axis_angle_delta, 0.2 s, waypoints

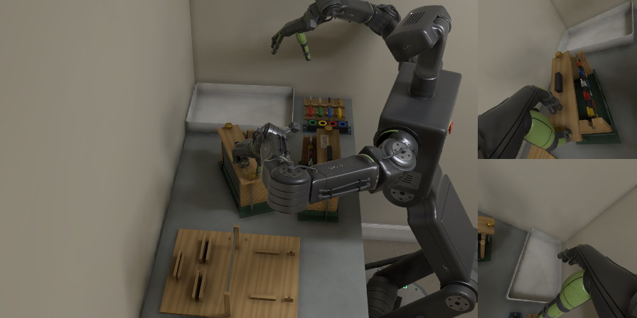R 469 -248 330, 0 0 -100, 100 1 0, 96, tips 15 -12 123, 21 106 124, 4 106 125, -13 107 122, -28 104 102. L 440 161 175, 0 0 -100, -88 48 0, 38, tips 21 -21 125, 23 -75 126, 6 -75 125, -10 -40 66, -21 -39 59. Base. Camera -61 1376 1390, 30 -68 -67, -92 -40 -1

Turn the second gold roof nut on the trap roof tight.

right position: 0.0 0.0 0.0
left position: 0.1 1.0 -0.1; rotation: 0.53 0.85 -0.03 0.1; gripper: 4.2; thumb: -0.4 0.4 0.0; index: 0.0 0.0 0.0; middle: 0.0 -0.1 0.0; ring: 0.0 0.0 0.0; little: 0.0 0.0 0.0
base: 0.0 0.0 0.0
